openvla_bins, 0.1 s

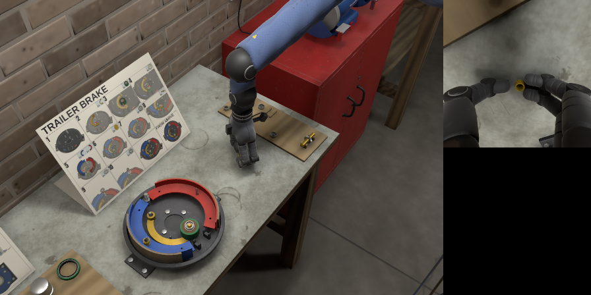R 60 26 1501, 0 66 75, 37 69 -62, 22, tips 0 -23 158, 15 22 160, -15 22 160. Base. Camera 1140, -1 -67 -74

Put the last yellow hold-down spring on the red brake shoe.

128 128 128 128 128 128 35 128 130 128 128 126 128 128 126 128 128 128 128
